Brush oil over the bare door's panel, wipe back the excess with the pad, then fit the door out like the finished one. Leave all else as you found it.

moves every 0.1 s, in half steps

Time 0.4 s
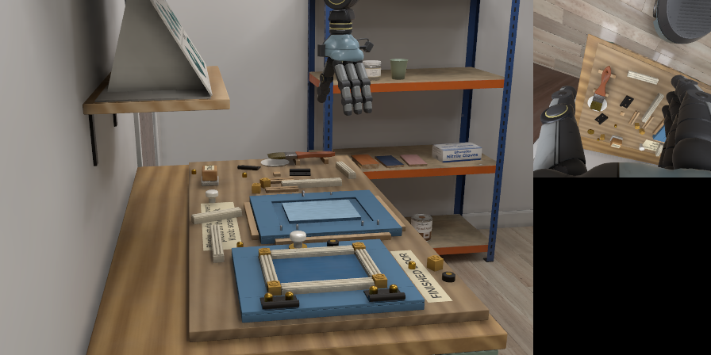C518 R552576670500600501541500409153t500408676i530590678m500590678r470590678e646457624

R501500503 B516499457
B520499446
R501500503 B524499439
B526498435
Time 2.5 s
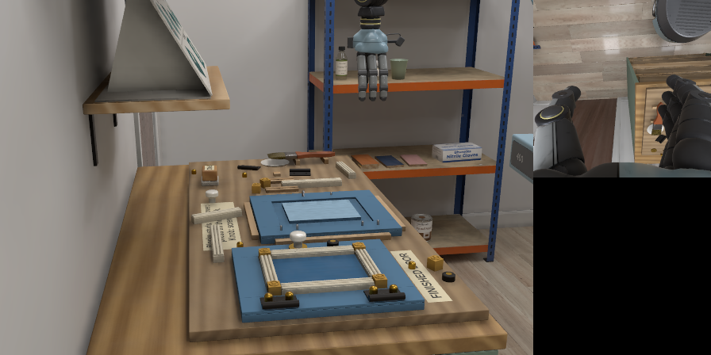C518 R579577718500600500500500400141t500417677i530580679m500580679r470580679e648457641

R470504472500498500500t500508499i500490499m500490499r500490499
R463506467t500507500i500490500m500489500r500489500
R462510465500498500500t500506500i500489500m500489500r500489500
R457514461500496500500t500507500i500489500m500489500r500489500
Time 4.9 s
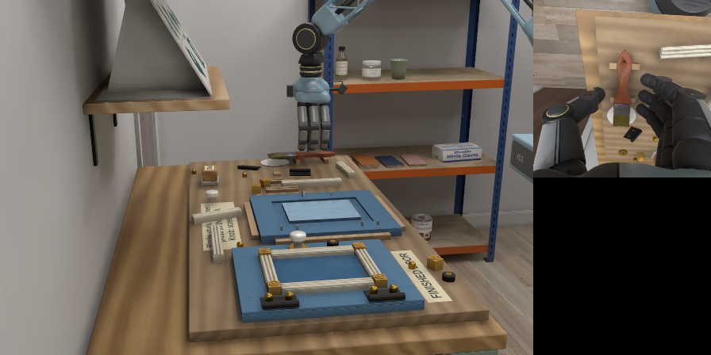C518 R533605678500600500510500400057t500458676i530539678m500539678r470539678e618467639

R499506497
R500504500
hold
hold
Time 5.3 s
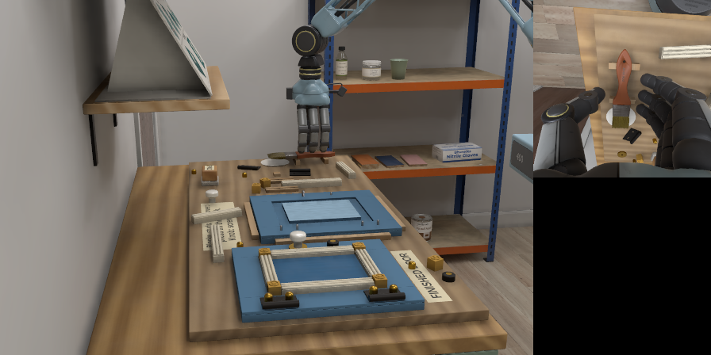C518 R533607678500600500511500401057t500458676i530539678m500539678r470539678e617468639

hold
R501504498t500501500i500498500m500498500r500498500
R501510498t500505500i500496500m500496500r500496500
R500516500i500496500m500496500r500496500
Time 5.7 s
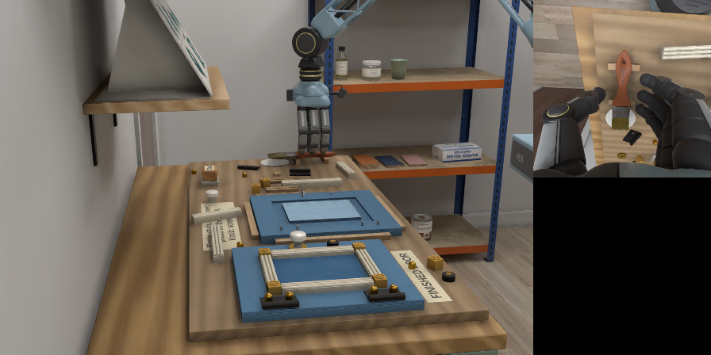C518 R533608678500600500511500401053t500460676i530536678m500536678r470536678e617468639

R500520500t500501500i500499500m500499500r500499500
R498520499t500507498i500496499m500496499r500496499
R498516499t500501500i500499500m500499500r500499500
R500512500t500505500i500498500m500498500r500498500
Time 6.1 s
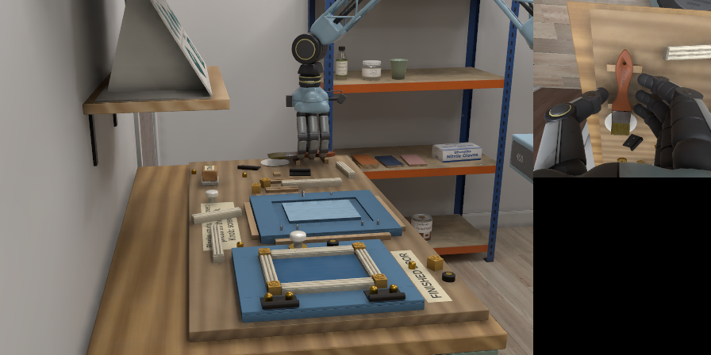C518 R533612678500600500511500401046t500464675i530534678m500534678r470534678e615470641

Rt500510498i500494499m500494499r500494499
R501502498t500499500i500500501m500500501r500500501
Ri500501500m500502500r500501500
hold
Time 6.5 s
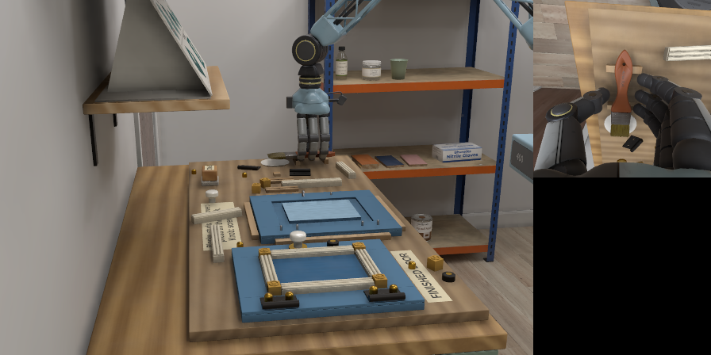C518 R533612677500600500511500401045t500466675i530533678m500533678r470533678e615471641

Rt500497501
Rt500500501i500498500m500498500r500498500
Rt500504500i500495500m500496500r500495500
Rt500504500
Rt500505500i500501500m500496500r500501500
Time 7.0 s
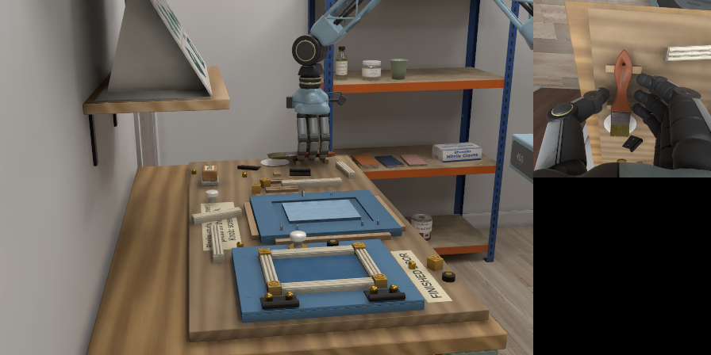C518 R533612677500600500511500401041t500467676i530532678m500531678r470532678e615471641

Rt500504500i500501500m500496500r500501500
Rt500504500m500496500
Rt500504500m500496500
Rt500504500m500496500
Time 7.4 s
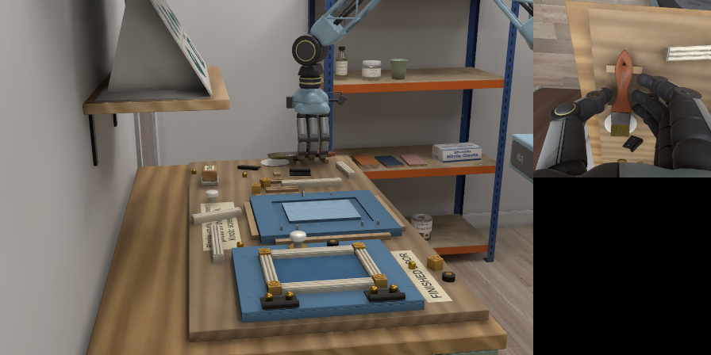C518 R533612677500600500511500401032t500471675i530533678m500526678r470533678e615471641

Rt500504500m500496500
Rt500504500m500496500
Rt500504500m500496500
Rt500504500m500496500
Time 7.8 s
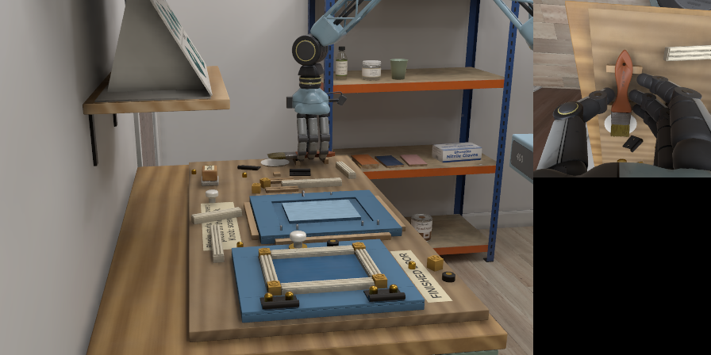C518 R533612677500600500511500401023t500476675i530533678m500522678r470533678e615471641

Rt500504500m500496500
Rt500504500m500496500
Rt500504500m500496500
Rt500503499i500497500m500498500r500497500
Rt500512495i500492498m500494497r500492498
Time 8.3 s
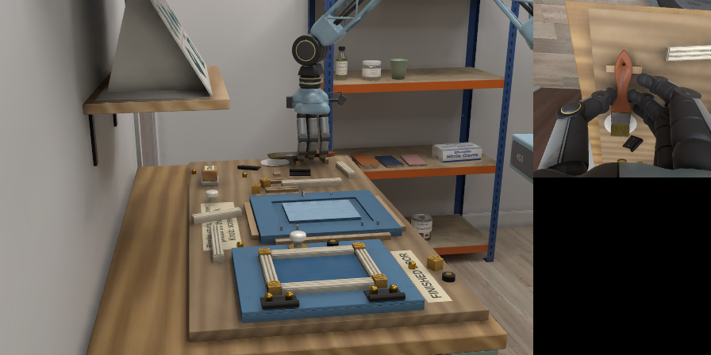C518 R533612677500600500511500401017t500479676i530532678m500519678r470532678e615470641

Rt500520491i500488497m500489496r500488497
Rt500523489i500486496m500486494r500486496
R500496504t500521489i500486496m500482493r500486496
R500490504t500520491i500485496m500478492r500485496
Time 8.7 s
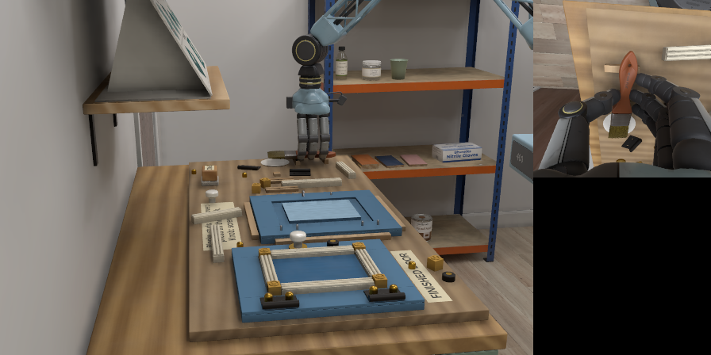C518 R533612677500600500511500401013t500486673i530530678m500522678r470530678e615470641

R500480496
R501468481501500496500
R498460452501500492500i500489497
R496454430502500490500
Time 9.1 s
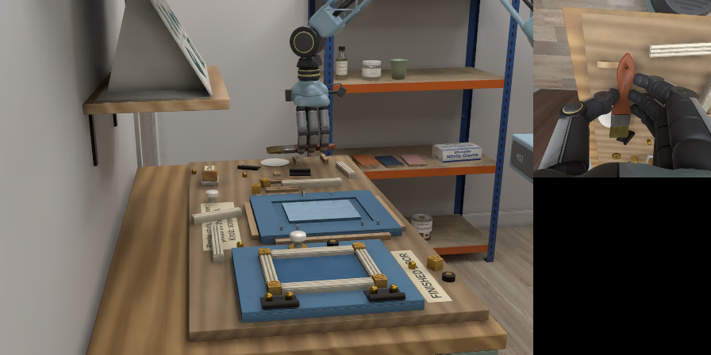C518 R533605670504600500510500401012t500484674i530526677m500519678r470527677e616467636

R498456408501500485500
R499460393502500484500
R498468384502500482500
R497470380502500482500
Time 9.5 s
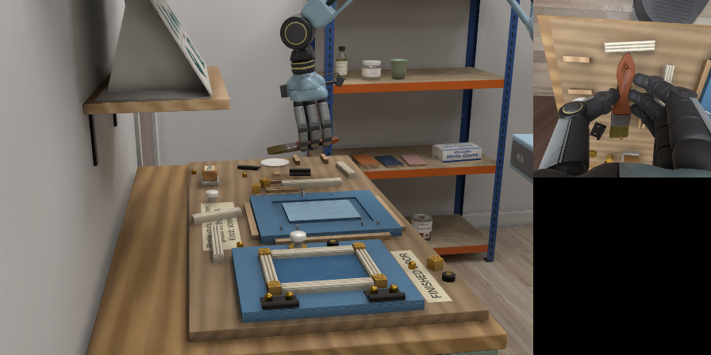C518 R533597647515599502510501401012t500484674i530526677m500519678r470527677e613461623

R497474380501500481500
R497478380501500481500
R496482379501500481500
R496486377501500481500
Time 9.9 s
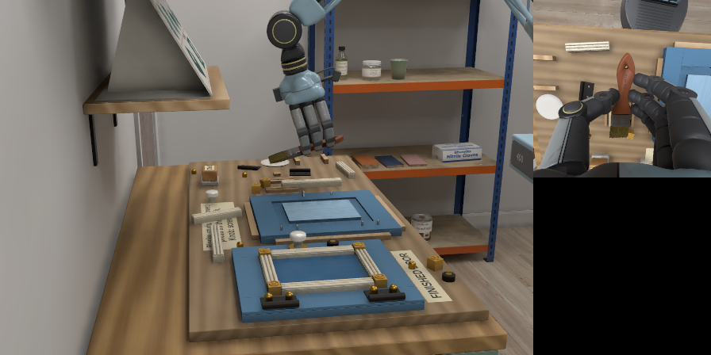C518 R532592621528596504510501401012t500484674i530526677m500519678r470527677e607459611

R497490380501500481500
R497494380501500481500
R498500378501500481500e457520467
R497506380500500483500
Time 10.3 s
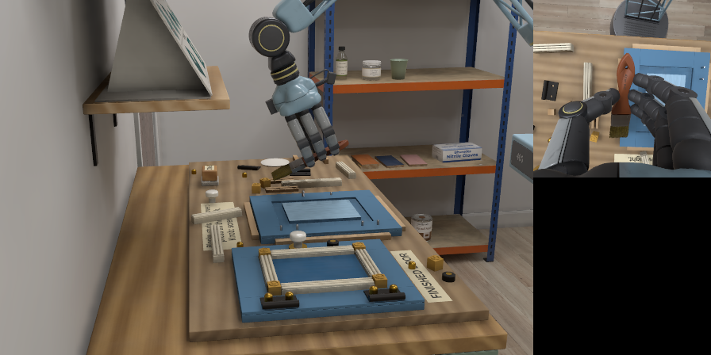C518 R532591594541591505511501401012t500484674i530526677m500519678r470527677e599461602

R498508395499500485500
R498512412501500485500
R499512440502500490500
R499512461500500494500
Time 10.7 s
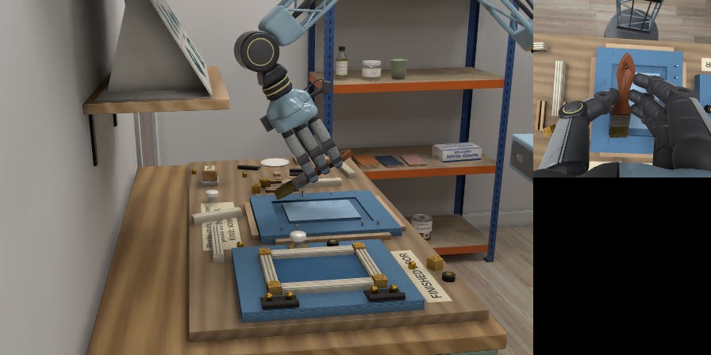C518 R531594577549587506511501401012t500484674i530526677m500519678r470527677e590466596

R500506483
R500504496
R499502502497500501500
Ri500492497m500480491
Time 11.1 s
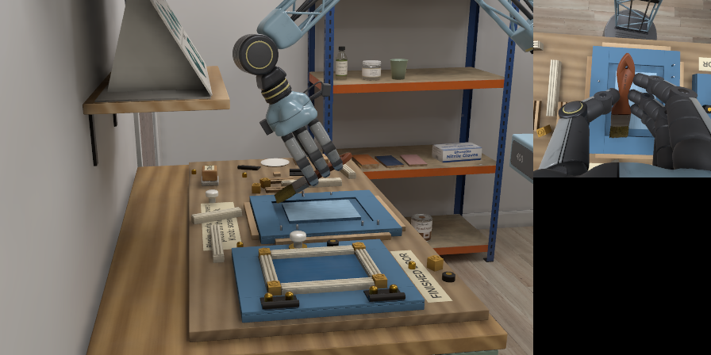C518 R531595576549587505511500401012t500484674i530526677m500519678r470527677e589467595

hold
hold
R504506501498498499500
R506512502498496499500
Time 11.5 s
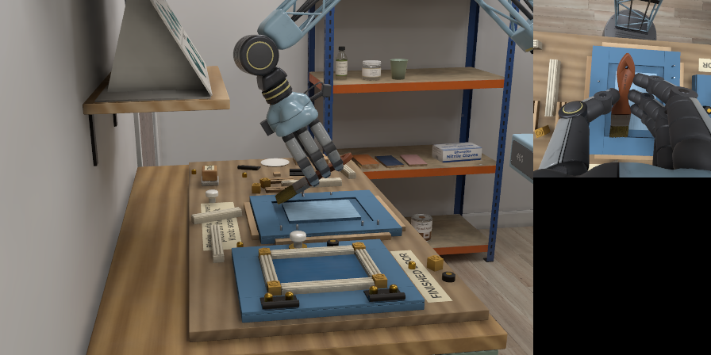C518 R532595576549587505512499401012t500484674i530526677m500519678r470527677e589467595

R510518502498496499500
R516520502498496499500
R528514504
R540506506
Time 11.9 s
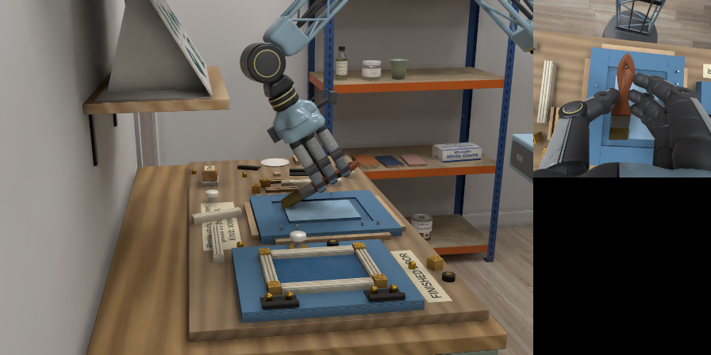C518 R536599577550587505514498401012t500484674i530526677m500519678r470527677e589467596

R556502506
R564502506
R567500508
R569498509
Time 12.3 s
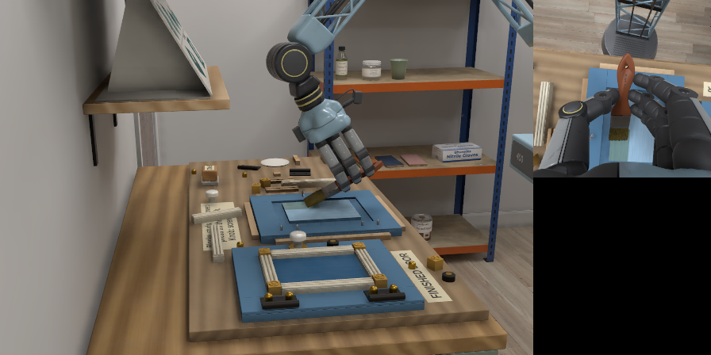C518 R550599578549587505514498401012t500484674i530526677m500519678r470527677e597461596

R569498509
R567500508
R567500508
R566498507
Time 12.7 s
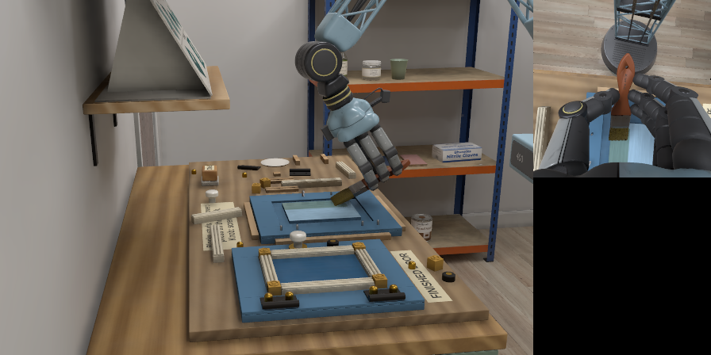C518 R565599580549587505514498401012t500484674i530526677m500519678r470527677e606454596

R564494506t500520491i500491498m500479491r500489497
R554490503
R520486492
R480482484
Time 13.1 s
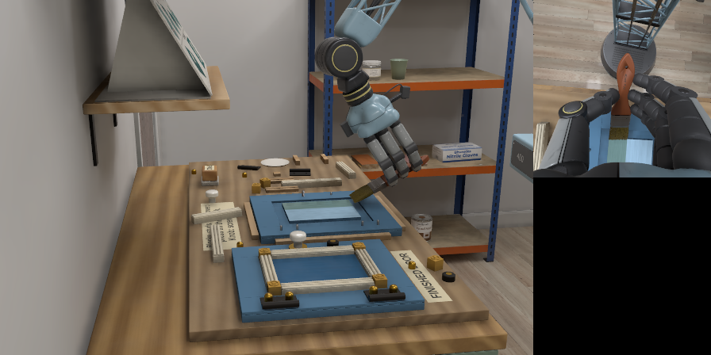C518 R573597579549587505514498401012t500484674i530526677m500519678r470527677e613450594

R433482473
R400486465
R382492461
R382494463
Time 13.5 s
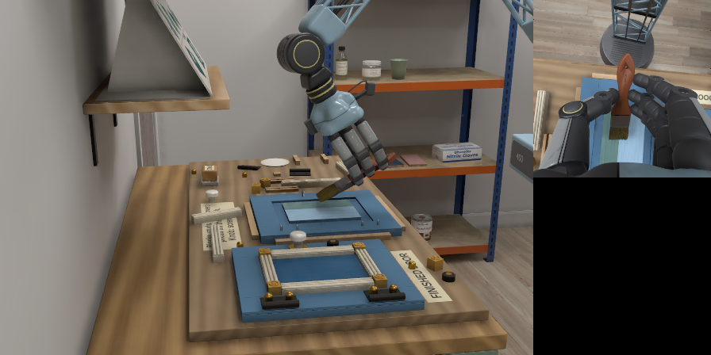C518 R551594572550586505514498401012t500484674i530526677m500519678r470527677e602456593

R395500468
R412510474
R442520483
R473526492
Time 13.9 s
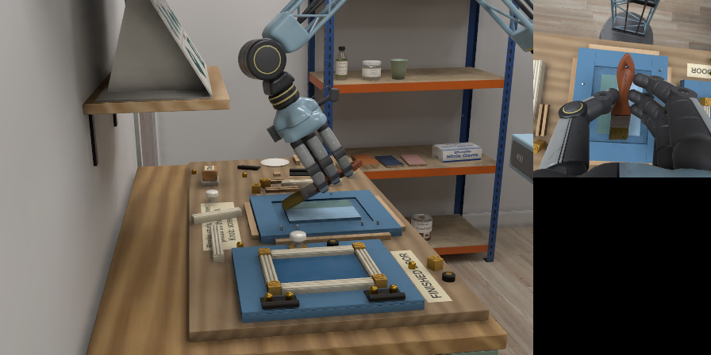C518 R535597567550586505514498401012t500484674i530526677m500519678r470527677e589467592

R504520501
R526512505
R547504507
R559502507499500502500i500492498m500478490
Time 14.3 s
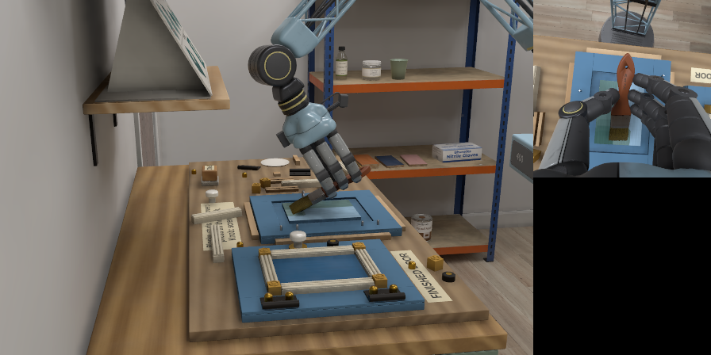C518 R542599568550587505514498401012t500484674i530526677m500519678r470527677e590465592

R566500507
R567498508
R567498508
R567500508
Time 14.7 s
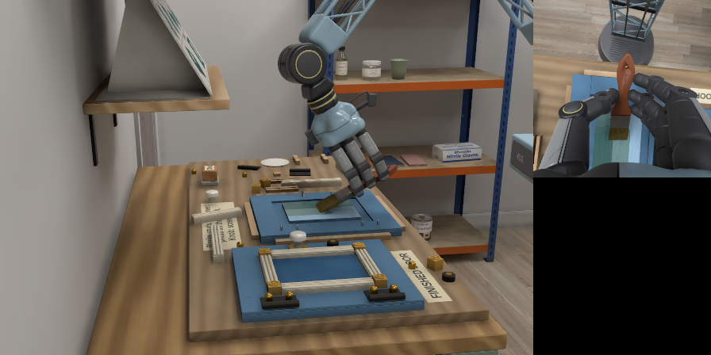C518 R556599570549587505514498401012t500484674i530526677m500519678r470527677e599458593

R567500508
R567498508
R567498508
R562496506
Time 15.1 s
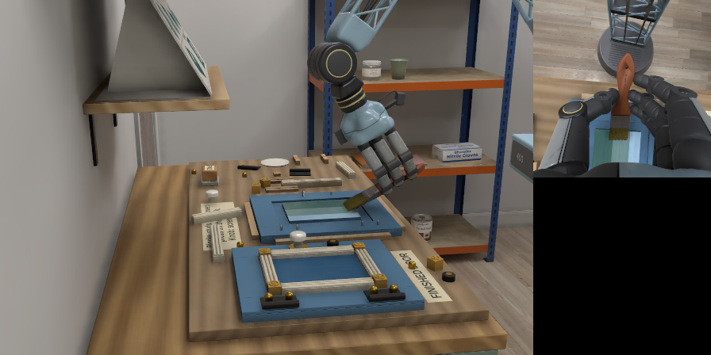C518 R571599571549587505514498401012t500484674i530526677m500519678r470527677e608452592

R540488500
R512480492
R463482480
R419484470
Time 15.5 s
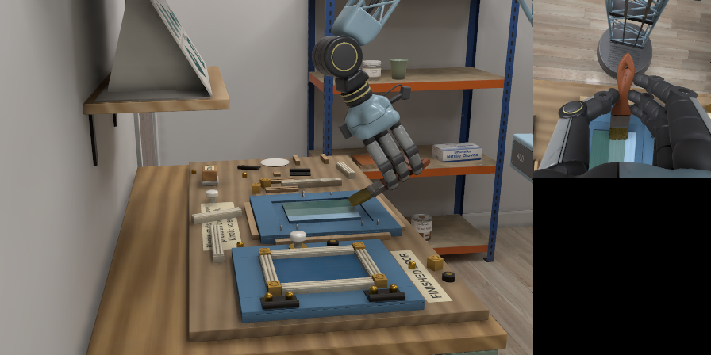C518 R569595568549587505514498401012t500484674i530526677m500519678r470527677e611450590

R392488464
R384492462e425550502
R388496463
R397502468
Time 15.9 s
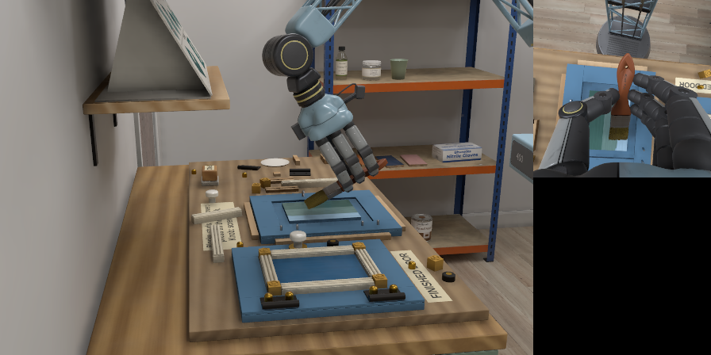C518 R544594561550587505514498401012t500484674i530526677m500519678r470527677e596460590

R421514477
R450524486
R484524496
R512518502
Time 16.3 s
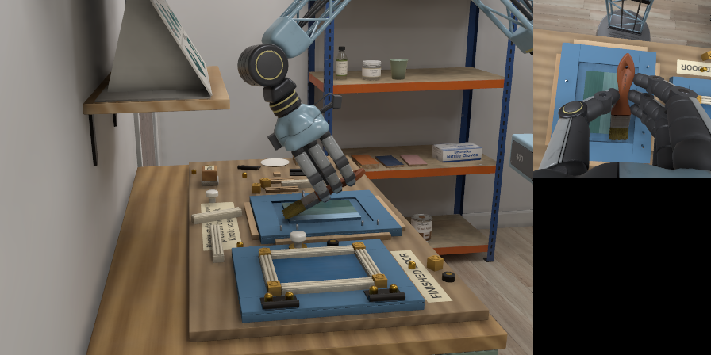C518 R536598558550586505514498401012t500484674i530526677m500519678r470527677e587468589

R535510504
R549504505t500519492m500477489
R561500508
R567498508
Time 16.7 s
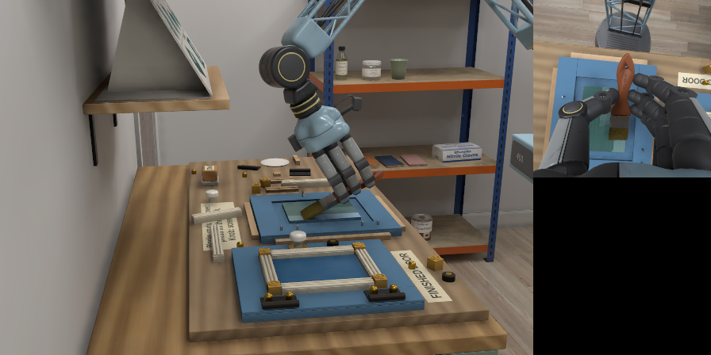C518 R547599559549587505514498401012t500483674i530525677m500518677r470526677e592463590

R569500509
R567500508
R567498508
R567498508
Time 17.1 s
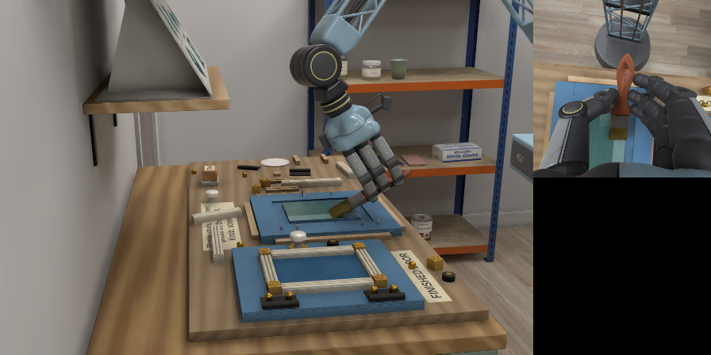C518 R562599561549587505514498401012t500483675i530525677m500518677r470526677e601456590

R567498508
R566498507
R559492507
R551486506
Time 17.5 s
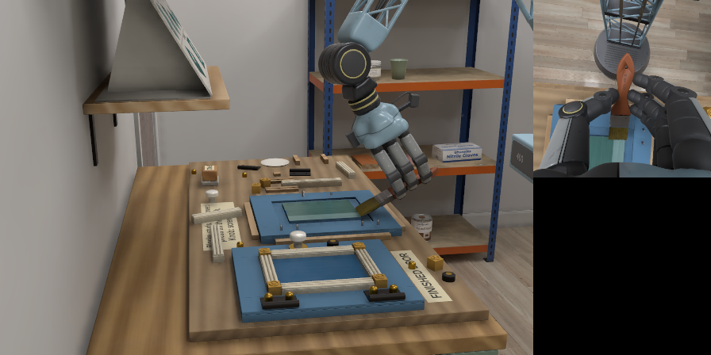C518 R576598562549587505514498401012t500483675i530525677m500518677r470526677e610451589

R535484504
R518488502
R506492500
hold
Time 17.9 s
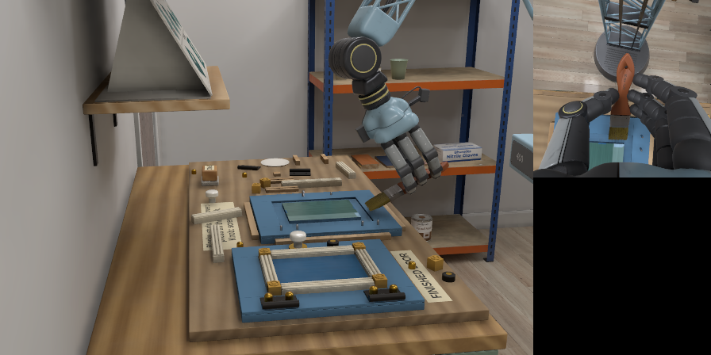C518 R580596563549587505514498401012t500483675i530525677m500518677r470526677e615448588

hold
hold
R495496509
R492492521499500502500
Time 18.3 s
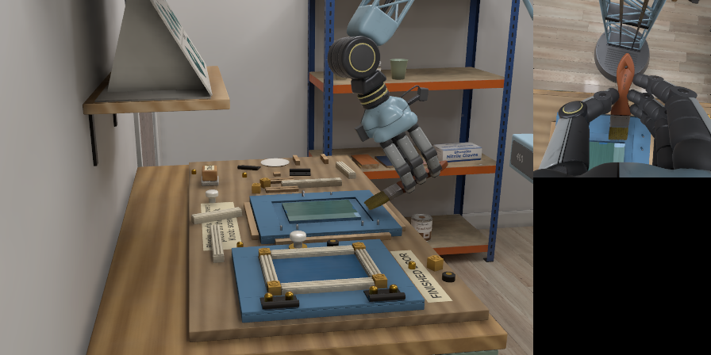C518 R579595564549587505514498401012t500483675i530525677m500518677r470526677e615448588

R485488541500500506500
R475486561501500509500
R464486585500502511500t500521490i500493498r500491497
R457490604500502513500
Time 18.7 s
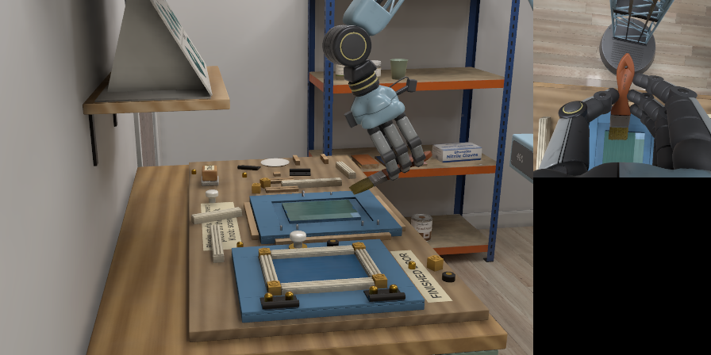C518 R573593579543590504513498401012t500483675i530525677m500518677r470526677e620446591

R457494610499500515500
R455498611498500516500
R455502611499502515500
R455504611501502515500
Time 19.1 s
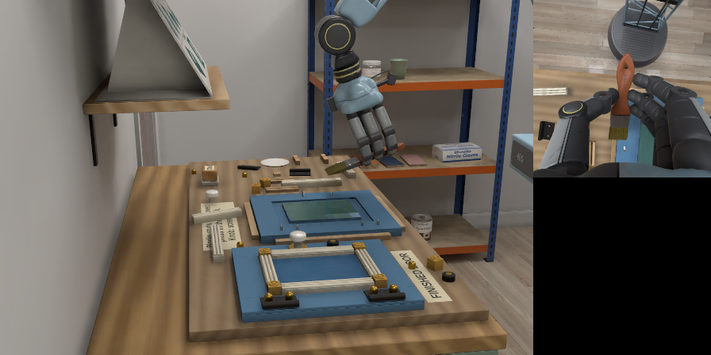C518 R563593603534594502512498401012t500483675i530525677m500518677r470526677e622446599

R455506611501500515500
R455510611500500517500
R455514611500500517500
R455516611501502515500
